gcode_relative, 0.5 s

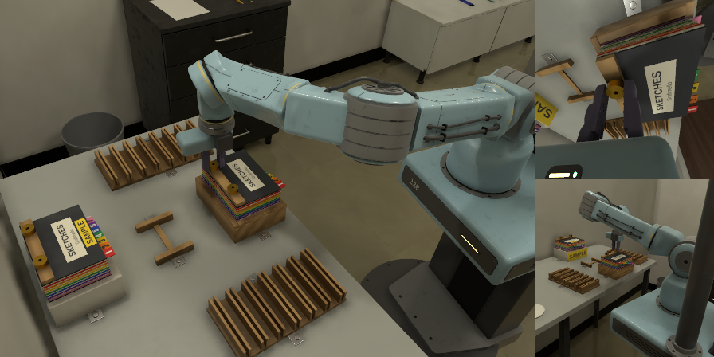R 587 -201 877, 0 0 -100, -99 -11 0, 20. Base. Camera 806 508 1507, -32 -67 -67, -92 39 5

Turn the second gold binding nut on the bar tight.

G91 G1 X0.6 Y1.5 Z0.9 A-0.2 B0.1 C-4.6 S10.5
